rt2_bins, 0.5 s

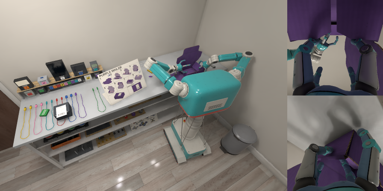R 450 -252 59, 54 8 -84, -16 99 0, 24, tips 0 -15 118, 73 0 121, 0 22 123, -54 0 118. L 451 -42 118, 14 -98 -13, 69 20 -70, 107, tips 0 58 124, 58 0 124, 0 -62 123, -63 0 124. Base. Camera -615 736 973, 66 -19 -73, -28 -96 0

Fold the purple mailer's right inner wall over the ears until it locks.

0 128 128 128 128 128 128 238 128 128 128 128 128 128 128 128 128 128 128 128 128 128 128 128 128 128 52 127 126 128 132 123 127 128 130 128 131 128 128 128 128 128
